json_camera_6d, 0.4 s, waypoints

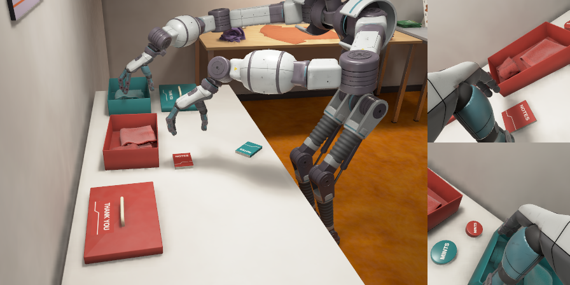R -355 -253 1855, -2 88 48, -96 11 -24, 105, tips 21 -5 154, 29 118 157, 6 124 155. L -93 -56 1466, -2 88 47, 98 -9 20, 93, tips 21 -1 153, 30 -114 155, 6 -115 155. Base. Camera 789, 2 -88 -47
{"right": {"position": [-0.355, -0.253, 1.855], "rotation": [0.267, 0.465, -0.844, -0.963, 0.113, -0.243], "gripper": 0.105, "thumb": [0.021, -0.005, 0.154], "index": [0.029, 0.118, 0.157], "middle": [0.006, 0.124, 0.155]}, "left": {"position": [-0.093, -0.056, 1.466], "rotation": [-0.218, -0.460, 0.861, 0.976, -0.086, 0.201], "gripper": 0.093, "thumb": [0.021, -0.001, 0.153], "index": [0.030, -0.114, 0.155], "middle": [0.006, -0.115, 0.155]}, "base": [0.000, 0.000, 0.000]}

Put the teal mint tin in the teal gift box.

{"right": {"position": [-0.327, -0.196, 1.798], "rotation": [0.177, 0.473, -0.863, -0.984, 0.069, -0.165], "gripper": 0.100, "thumb": [0.021, 0.000, 0.154], "index": [0.029, 0.127, 0.155], "middle": [0.006, 0.114, 0.155]}, "left": {"position": [-0.092, -0.055, 1.467], "rotation": [-0.218, -0.460, 0.860, 0.976, -0.087, 0.201], "gripper": 0.093, "thumb": [0.022, -0.001, 0.153], "index": [0.030, -0.114, 0.155], "middle": [0.006, -0.115, 0.155]}, "base": [0.000, 0.000, 0.000]}
